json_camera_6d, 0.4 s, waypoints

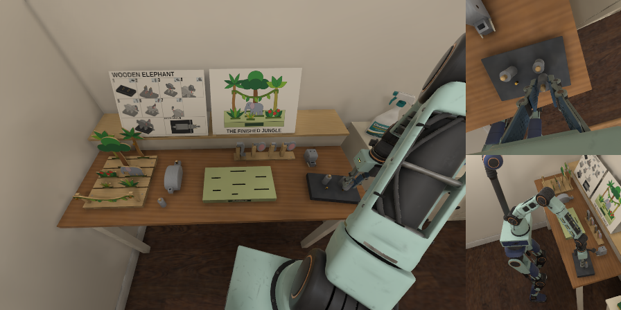R 491 117 741, 0 62 78, 99 8 -6, 22. Base. Camera 746, 0 -63 -78
{"arm": {"position": [0.491, 0.117, 0.741], "rotation": [0.101, -0.779, 0.619, 0.995, 0.082, -0.059], "gripper": 0.022}, "base": [0.000, 0.000, 0.000]}

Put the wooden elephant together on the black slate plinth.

{"arm": {"position": [0.490, 0.118, 0.743], "rotation": [0.101, -0.780, 0.618, 0.995, 0.080, -0.062], "gripper": 0.009}, "base": [0.000, 0.000, 0.000]}
